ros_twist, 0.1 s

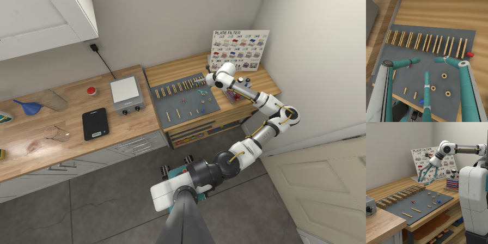R 596 -347 124, 42 35 -84, -22 -86 -47, 43, tips 0 -28 199, 24 14 199, -24 14 200. Base. Camera 67 -32 978, 34 -13 -93, -36 -93 -1

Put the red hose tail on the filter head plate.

twist: {linear: {x: -0.004, y: 0.144, z: -0.068}, angular: {x: -0.35, y: 0.57, z: 0.06}}
gripper: {position: 0.043}
thumb: {thumb_x: 0.000, thumb_y: 0.000, thumb_z: 0.000}
index: {index_x: 0.000, index_y: 0.000, index_z: 0.000}
middle: {middle_x: 0.000, middle_y: 0.000, middle_z: 0.000}
cmd_vel: {linear: {x: 0.000, y: 0.000}, angular: {z: 0.00}}
